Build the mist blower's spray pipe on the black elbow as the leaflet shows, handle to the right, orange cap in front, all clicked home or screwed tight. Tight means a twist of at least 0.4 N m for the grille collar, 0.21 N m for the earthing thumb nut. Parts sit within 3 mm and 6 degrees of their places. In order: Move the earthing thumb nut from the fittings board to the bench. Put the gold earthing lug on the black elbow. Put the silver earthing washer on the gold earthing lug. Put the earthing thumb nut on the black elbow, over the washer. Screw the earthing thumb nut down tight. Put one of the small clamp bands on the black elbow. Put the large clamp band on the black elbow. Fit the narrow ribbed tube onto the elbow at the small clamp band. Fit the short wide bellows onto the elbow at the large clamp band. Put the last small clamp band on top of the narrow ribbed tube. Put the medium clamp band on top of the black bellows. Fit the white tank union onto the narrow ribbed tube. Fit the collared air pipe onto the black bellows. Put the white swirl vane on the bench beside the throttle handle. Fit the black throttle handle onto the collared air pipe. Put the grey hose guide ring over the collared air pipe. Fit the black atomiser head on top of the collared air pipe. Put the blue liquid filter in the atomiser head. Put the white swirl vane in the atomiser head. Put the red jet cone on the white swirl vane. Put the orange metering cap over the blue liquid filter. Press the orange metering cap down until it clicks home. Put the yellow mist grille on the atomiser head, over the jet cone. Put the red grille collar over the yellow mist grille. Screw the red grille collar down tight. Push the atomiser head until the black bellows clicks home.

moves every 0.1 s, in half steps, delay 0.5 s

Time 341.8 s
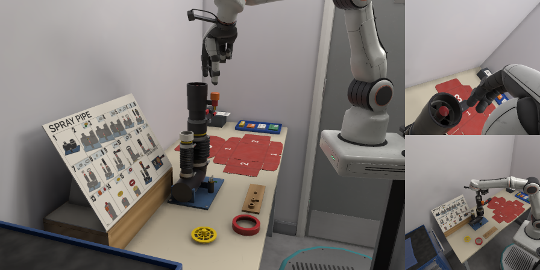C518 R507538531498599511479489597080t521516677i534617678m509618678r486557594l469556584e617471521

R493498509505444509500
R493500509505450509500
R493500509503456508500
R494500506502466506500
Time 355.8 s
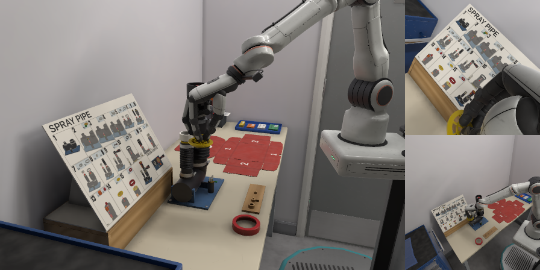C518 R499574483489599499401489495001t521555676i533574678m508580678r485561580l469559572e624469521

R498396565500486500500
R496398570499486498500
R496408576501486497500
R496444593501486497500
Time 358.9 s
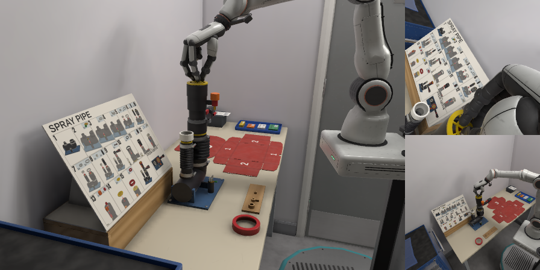C518 R497540536492600498407492464000t521555676i534574677m508580678r485561580l469559572e631466535

Rt500499500m500501500
Rt500498500i500502500m500502500
Rt500498500i500503500m500502500
R502498499t500495500i500507500m500505500r500499501l500499501
Rt500494500i500514500m500507499r500497504l501497504
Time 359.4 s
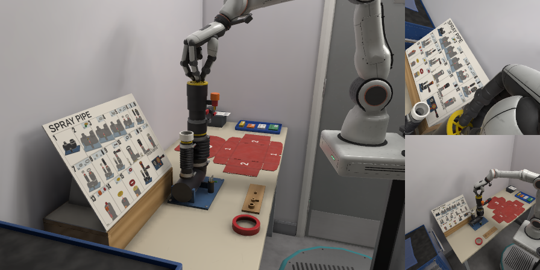C518 R497540535492600498407492464001t521555676i534574678m508580678r485561580l469559572e632466535

Rm501505499r501495506l500499504
Ri500505500m501501500r500498509l501498507
R503496501t501499500i500499500m501498500l501500505
R503484501m500498500r500499504l501500504
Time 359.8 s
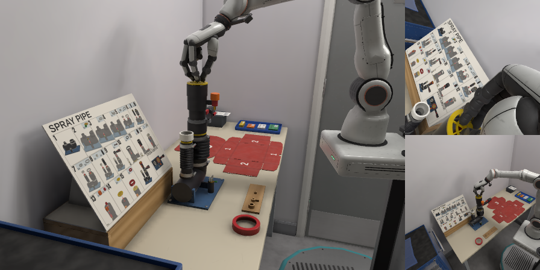C518 R497540535492600498407492464005t521553676i534576678m508583678r485561580l469559572e632466535

R503468501r500500503l501500502
R504462501r500500503l500500502
R503466501l500500502
R503478501r500500502l500499502
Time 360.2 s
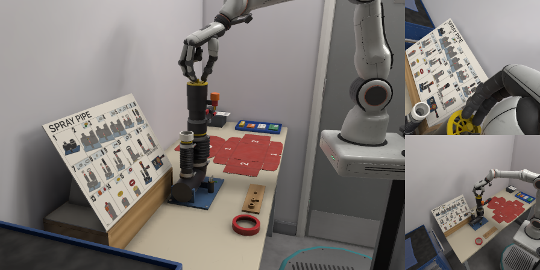C518 R497540535492600498407492464021t521547676i534589678m509589678r486557586l469557578e631466535

hold
Rl501499501
hold
R504498499t500496500i500503500m500503500
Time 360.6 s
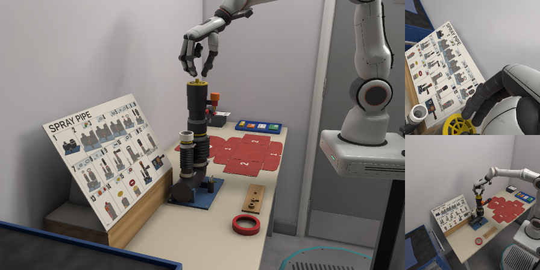C518 R497535535492600498407492464019t521547676i534587678m509587678r486557592l469557582e632466535

R508494486500496500500t500490500i500509500m500509500
R517490470500494500500t500486500i500514500m500514500
R531502446500492500500t500484500i500516500m500516500
R543520420500488500500t500483500i500517500m500516500
R550532405501486497500t500482500i500517500m500517500
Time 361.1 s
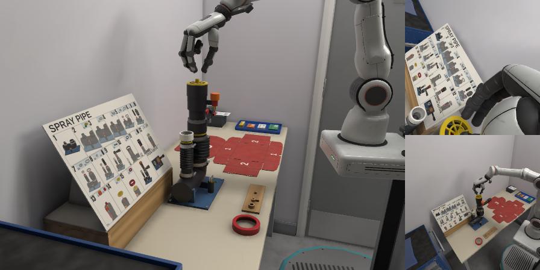C518 R497532535492600498407492464019t521547676i534587678m509587678r486557594l470555584e632466535

R554534397501486497500t500482500i500517500m500517500
R557534394499484498500t500486500i500513500m500513500
R558536396499484498500
R555544399499484496500
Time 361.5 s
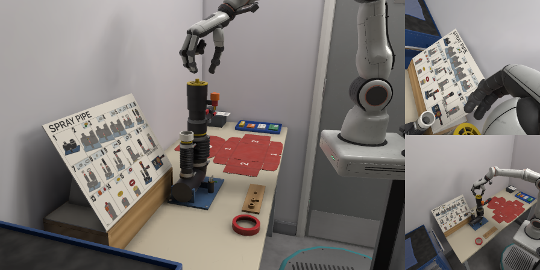C518 R501533527492600498409492459053t521530676i534604678m509604678r486557594l470555584e635465534

R550552405499482496500
R543572418499482498500
R535592434499482498500
R527608452499484496500
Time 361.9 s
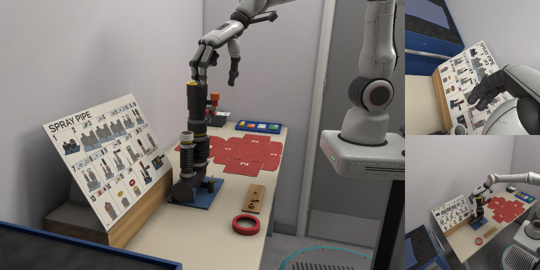C518 R512540504494600498414494449094t521509676i534624678m509624678r486557594l470555584e644464531

R519616465499484496500
R517618470499484498500
R517620470499486498500
R518620468498486501500
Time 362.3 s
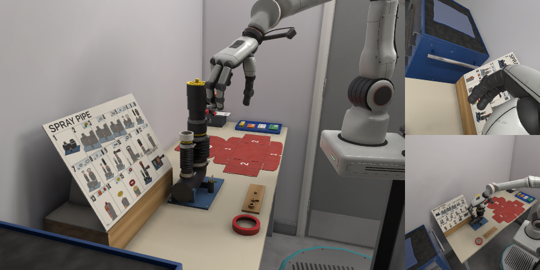C518 R523554484496600499421496438097t521507676i534625678m509625678r486557594l470555584e646464530

R518620468498484501500
R517620470500484500500
R517618470499486498500
R516610475499488498500
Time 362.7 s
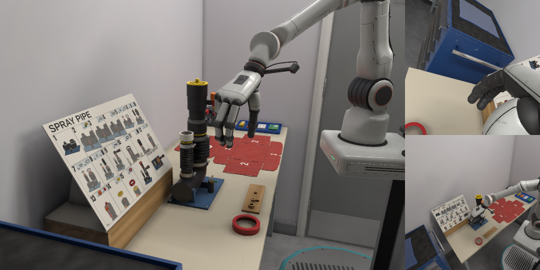C518 R527579475498600500430499429097t521507676i534625678m509625678r486557594l470555584e636465527

R513594478500488500500
R508572486
R502552495499498503500
R501526502
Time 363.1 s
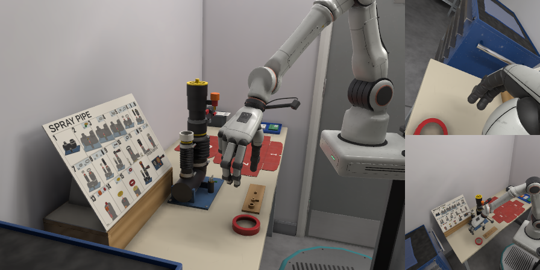C518 R531606467500600500439500421097t521507676i534625678m509625678r486557594l470555584e621470522

R499506503
R499498503498500501500
hold
hold
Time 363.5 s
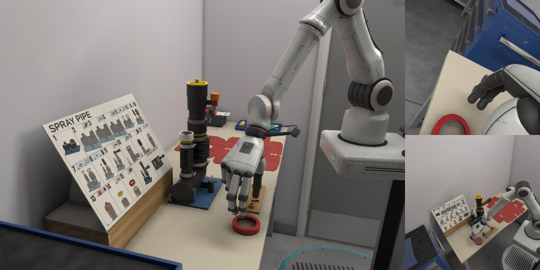C518 R533626463501600501445501417097t521507676i534625678m509625678r486557594l470555584e605479514

hold
hold
R502516499
R503536497
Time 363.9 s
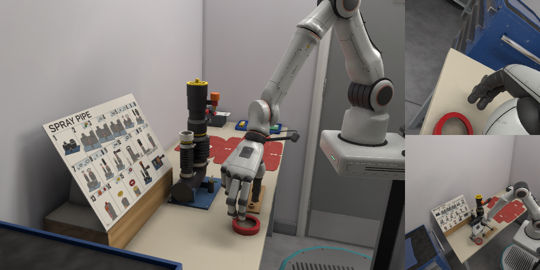C518 R533627463500600500445500417097t521507676i534625678m509625678r486557594l470555584e604479514

R503546497
R502544499
R503538501
R503532501
R501516502
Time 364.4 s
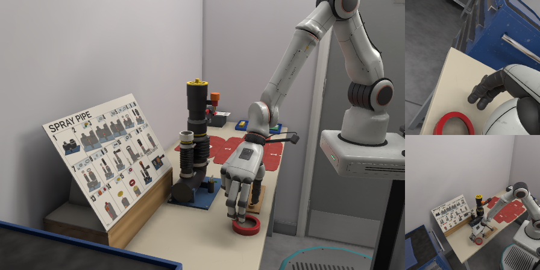C518 R533630462500600500445500417097t521507676i534625678m509625678r486557594l470555584e603480514

hold
hold
hold
Rt500505500i500496500m500497500
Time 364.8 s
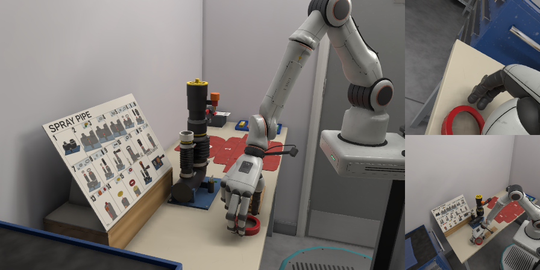C518 R533639462501600500445500417097t521507676i534625678m509625678r486557594l470555584e596486511

Rt500508500i500494500m500495500
Ri500494500m500495500
Rt500505500i500494500m500495500
Rt500505500i500494500m500495500
Rt500499500i500499500m500495500
